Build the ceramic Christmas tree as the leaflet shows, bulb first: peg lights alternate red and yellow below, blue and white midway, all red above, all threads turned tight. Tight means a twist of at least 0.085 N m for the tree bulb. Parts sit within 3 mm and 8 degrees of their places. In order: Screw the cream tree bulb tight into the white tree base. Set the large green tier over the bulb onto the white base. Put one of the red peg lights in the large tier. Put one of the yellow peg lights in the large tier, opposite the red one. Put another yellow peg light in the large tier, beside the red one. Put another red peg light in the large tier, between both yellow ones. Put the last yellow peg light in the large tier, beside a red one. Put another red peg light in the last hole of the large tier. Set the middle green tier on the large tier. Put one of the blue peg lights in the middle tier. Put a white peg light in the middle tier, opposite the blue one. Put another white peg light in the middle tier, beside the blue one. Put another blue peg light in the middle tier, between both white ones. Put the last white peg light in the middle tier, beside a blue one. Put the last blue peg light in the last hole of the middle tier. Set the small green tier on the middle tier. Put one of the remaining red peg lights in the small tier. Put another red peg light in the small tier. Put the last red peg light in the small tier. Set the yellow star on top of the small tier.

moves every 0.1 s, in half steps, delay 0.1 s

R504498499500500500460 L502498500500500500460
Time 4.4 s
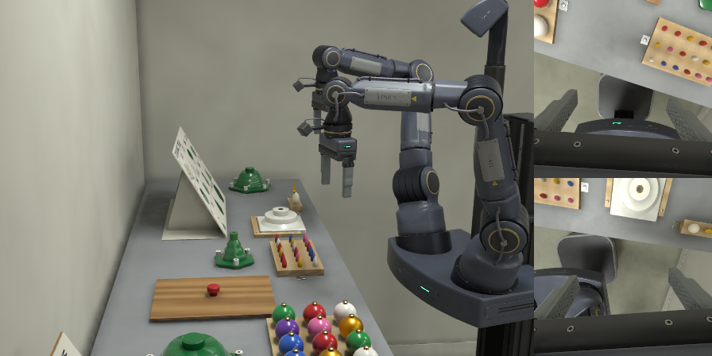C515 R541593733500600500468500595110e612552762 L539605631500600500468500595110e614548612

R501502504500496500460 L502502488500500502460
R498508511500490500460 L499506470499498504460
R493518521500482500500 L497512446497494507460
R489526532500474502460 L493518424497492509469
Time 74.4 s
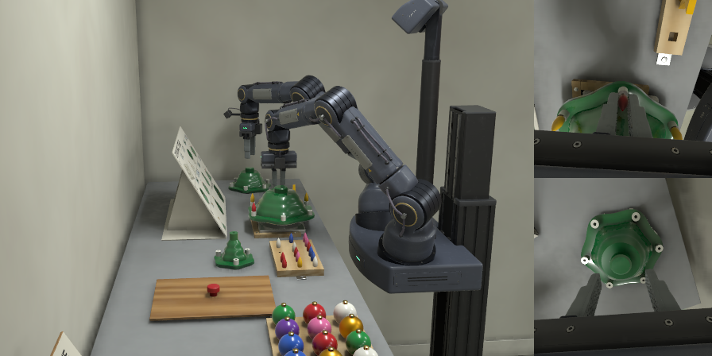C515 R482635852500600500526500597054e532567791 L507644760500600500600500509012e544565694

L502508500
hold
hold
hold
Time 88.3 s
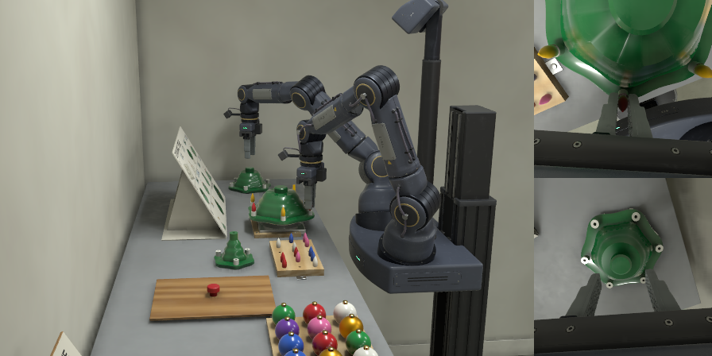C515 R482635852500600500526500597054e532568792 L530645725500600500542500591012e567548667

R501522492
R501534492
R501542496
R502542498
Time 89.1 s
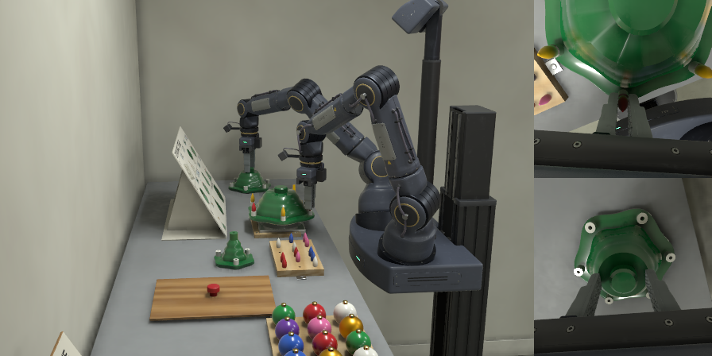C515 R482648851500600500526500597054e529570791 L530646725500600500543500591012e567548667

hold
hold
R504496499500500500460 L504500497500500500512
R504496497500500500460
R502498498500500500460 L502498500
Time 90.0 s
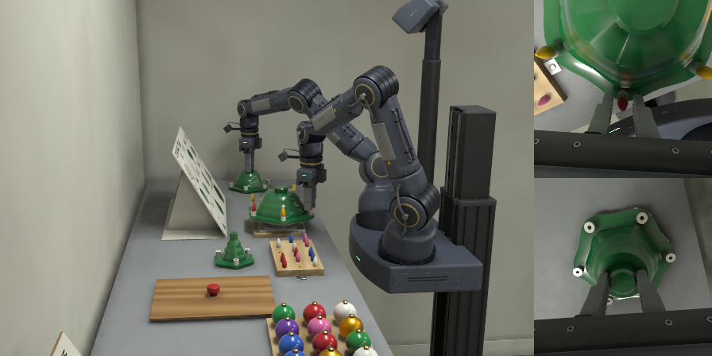C515 R482648851500600500526500597033e529570791 L530646725500600500542500591024e567548668

R502478498 L502480498
R502454498 L503464495500498500500
R506424489500498502500e516480489 L503456481500490500500
R508404474500496502500 L502460465500482500500
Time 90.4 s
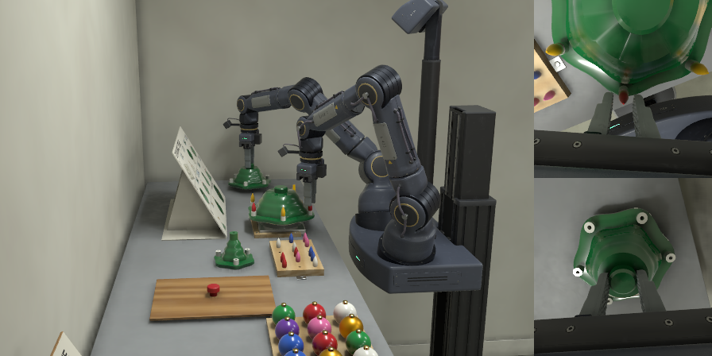C515 R482639850500600499525501597033e531567790 L530640723500600500539500592024e570547665

R512408449502494500500 L500480441500474500500
R519420430502494500500 L499500421500468500500
R524436413500494500500 L500510413500466500500
R525450407498494500500 L500510415500466500500
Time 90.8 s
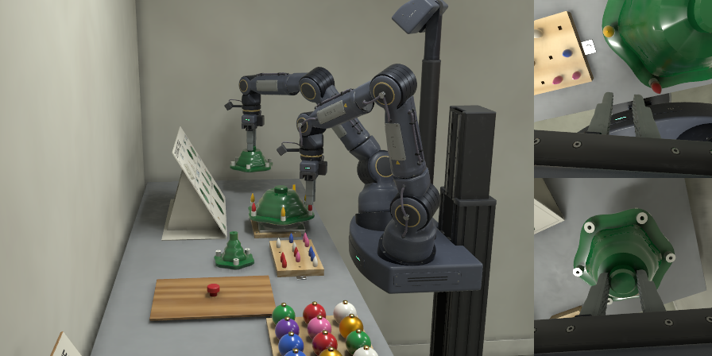C515 R486621833500600500520500598033e542557782 L529639706500600500514500599024e578546656

R526460400e558460450 L500510413500464500500
R528468398500496500500e558466450 L500512415500464500500
R527474394500494500500 L500512413500466500500
R527480396500494498500 L500512415498466500500
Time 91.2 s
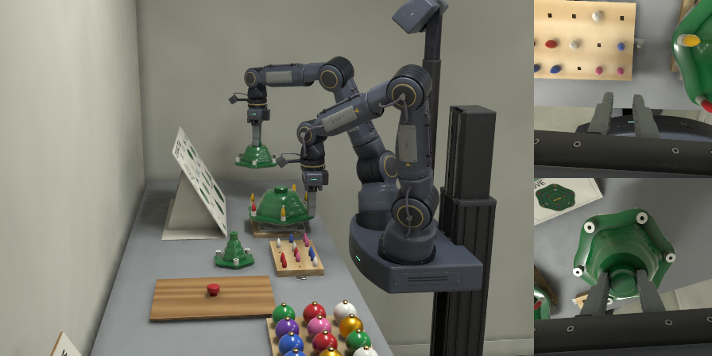C515 R490616814499600500517500598033e556549771 L529641689500600501491499600024e586546650

R527482396500494498500 L500510415498464500500
R527484396500494500500e555486462 L500510415500466500500
R528484392498494500500e552490459 L500512413500466500500
R527484394498494500500 L500516417498466500500
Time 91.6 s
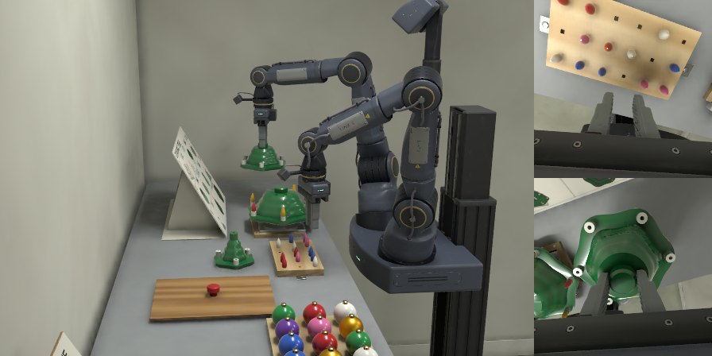C515 R496612791500600500513500599033e569545763 L528644670500600501465500594024e592547646

R527484394500494500500 L499526423498466500500
R528484398500494500500 L500536437498470502500
R527484394500494500500 L499544460498476500500
R528484398500496498500e531506456 L502546486500486500500
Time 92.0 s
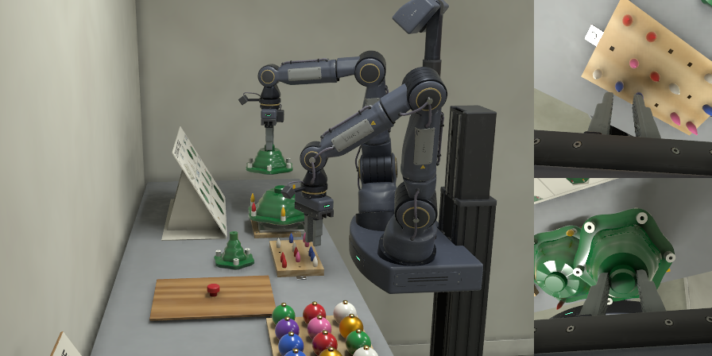C515 R501609767499600500508500600033e579545756 L528652656500600500445500583024e590547645

R526484398500494498500e527508457 L502544500
R525486396500494500500e526508461 L502536502
R526494398498494500500e526510461 L502520502
R525506407498494500500
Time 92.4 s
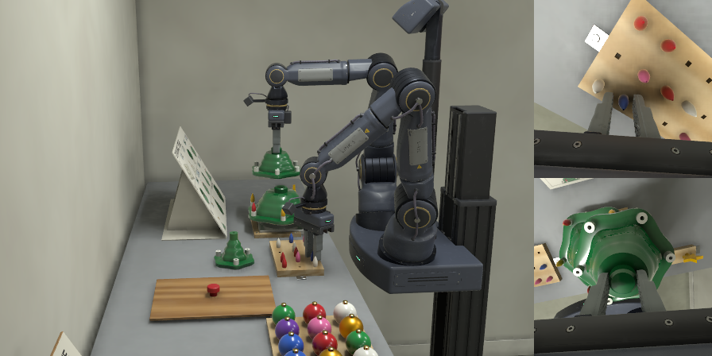C515 R506607744500600500504500600033e585547746 L528660656500600500443500582024e584548646

R518522440
R508532474500498500500
R503522495
R502504502 L500498502
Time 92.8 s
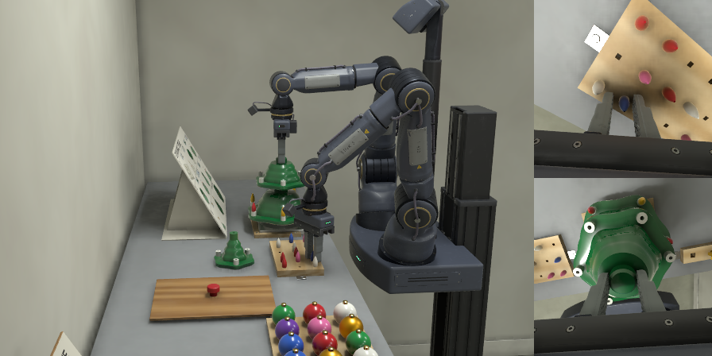C515 R508613735500600500502500600033e586548742 L528660656500600500443500582024e584548646

hold
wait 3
R501498504
R501498506 L501500504
hold
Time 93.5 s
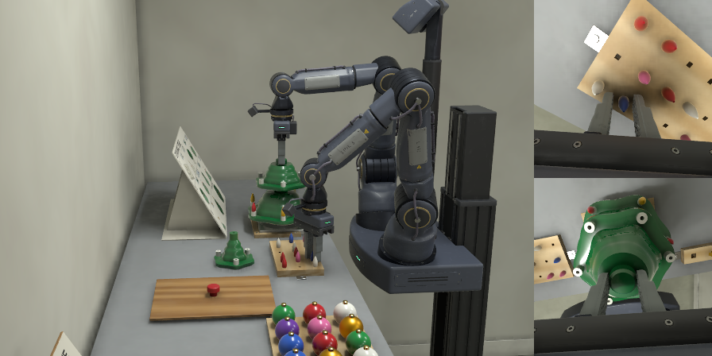C515 R508613736500600500502500600033e586548742 L527660656500600500443500582024e584548646

hold
R502498502 L502498502
hold
R502502502
R502510502
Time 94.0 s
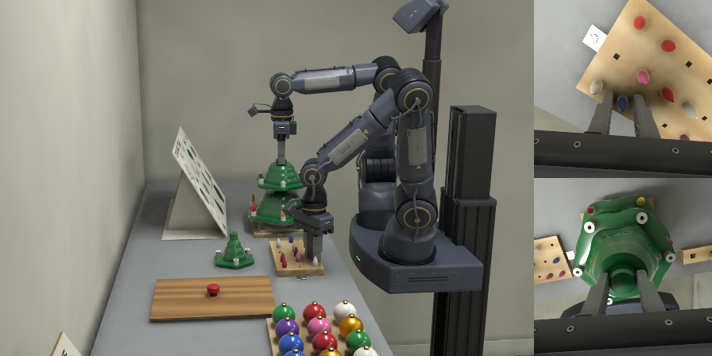C515 R508613736500600500502500600033e586548742 L527660656500600500443500582024e584548646

R502518502
R502522502
R502518502
R502512502
